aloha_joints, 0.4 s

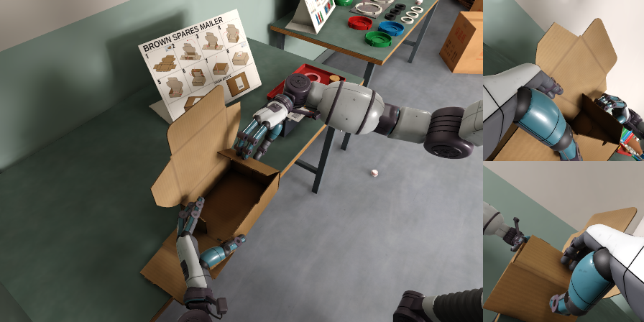R joints 35 22 -20 81 106 -72 -81, 653 -44 883, 6 69 -72, 6 72 70, 63, tips 21 17 153, 30 102 154, 6 99 154. L joints 11 12 9 87 110 -60 -26, 596 174 855, 8 -99 -14, -95 -3 -32, 119, tips 21 11 150, 30 -128 154, 6 -130 154. Torso joints 540. Base. Camera 296 481 1540, 41 -54 -74, -80 -60 0
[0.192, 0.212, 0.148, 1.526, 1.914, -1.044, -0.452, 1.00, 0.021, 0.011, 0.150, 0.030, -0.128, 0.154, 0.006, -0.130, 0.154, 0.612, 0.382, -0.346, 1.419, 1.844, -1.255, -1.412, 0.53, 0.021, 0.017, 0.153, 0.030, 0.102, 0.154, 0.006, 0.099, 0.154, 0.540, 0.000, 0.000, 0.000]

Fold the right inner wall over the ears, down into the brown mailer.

[0.194, 0.224, 0.134, 1.517, 1.898, -1.029, -0.388, 0.88, 0.019, 0.008, 0.151, 0.030, -0.130, 0.154, -0.005, -0.121, 0.155, 0.724, 0.393, -0.468, 1.390, 1.723, -1.317, -1.340, 0.41, 0.022, 0.030, 0.152, 0.030, 0.094, 0.154, 0.006, 0.095, 0.154, 0.539, 0.000, 0.000, 0.000]
